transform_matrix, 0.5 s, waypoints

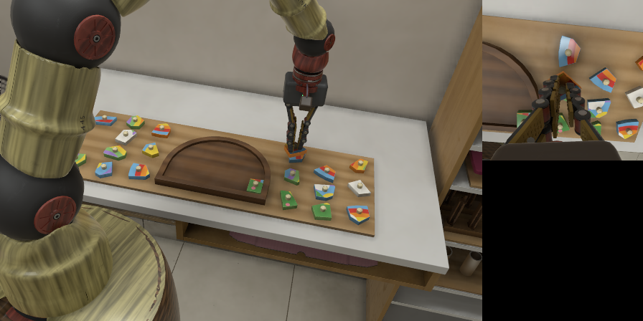R 613 -198 99, 0 0 -100, 35 -94 0, 9. Base. Camera -235 -397 792, 69 28 -67, 42 -91 5
matrix: 0.936 0.352 -0.003 0.613 0.352 -0.936 -0.004 -0.198 -0.004 0.003 -1.000 0.099; gripper: 0.009
base: 0.000 0.000 0.000

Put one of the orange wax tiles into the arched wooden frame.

matrix: 0.453 0.891 -0.006 0.566 0.891 -0.453 0.003 -0.156 0.000 -0.007 -1.000 0.096; gripper: 0.000
